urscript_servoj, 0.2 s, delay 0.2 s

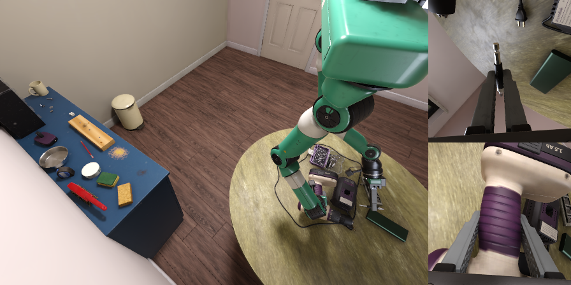R joints 39 -22 88 -135 86 -154, 156 -105 103, 27 69 -67, 91 6 42, 51. L joints -33 14 69 27 -46 19, 363 -135 167, 34 -62 -71, 16 78 -60, 9. Torso joints 451. Base. Camera -174 -642 1017, -21 59 -78, 95 32 -2
servoj([0.6747, -0.3854, 1.5353, -2.3551, 1.5015, -2.6814]) # right
rq_move(93) # right
servoj([-0.5814, 0.2496, 1.2067, 0.4775, -0.8006, 0.3248]) # left
rq_move(225) # left
set_torso([0.451])
set_base([0.000, 0.000, 0.0000])

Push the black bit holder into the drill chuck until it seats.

servoj([0.6877, -0.3908, 1.5510, -2.3577, 1.5146, -2.6929]) # right
rq_move(123) # right
servoj([-0.6605, 0.4390, 0.9854, 0.6273, -0.7468, 0.0318]) # left
rq_move(254) # left
set_base([0.000, 0.000, 0.0002])
